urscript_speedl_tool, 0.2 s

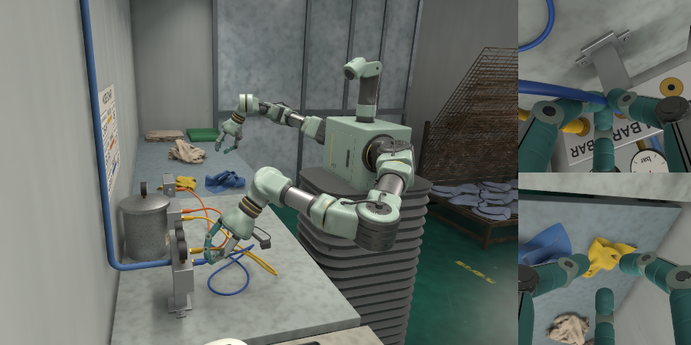R -162 368 1585, -47 87 15, -88 -48 2, 31, tips 0 -24 147, 20 12 147, -21 12 147. L -110 481 824, -59 79 -17, 28 0 -96, 1, tips 0 11 145, 5 -4 145, -6 -5 147. Base. Camera 608, 1 29 96, 100 -3 0

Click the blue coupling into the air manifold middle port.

speedl(in_tool([0.003, 0.004, 0.005, 0.01, 0.00, 0.00]), a=5) # right
rq_move(198) # right
set_thumb([0.000, 0.000, 0.000]) # right
set_index([0.000, 0.000, 0.000]) # right
set_middle([0.000, 0.000, 0.000]) # right
speedl(in_tool([0.029, 0.003, -0.017, 0.00, 0.00, 0.00]), a=5) # left
rq_move(166) # left
set_thumb([0.000, 0.000, 0.000]) # left
set_index([0.000, 0.000, 0.000]) # left
set_middle([0.000, 0.000, 0.000]) # left
set_base([0.002, 0.000, 0.00])
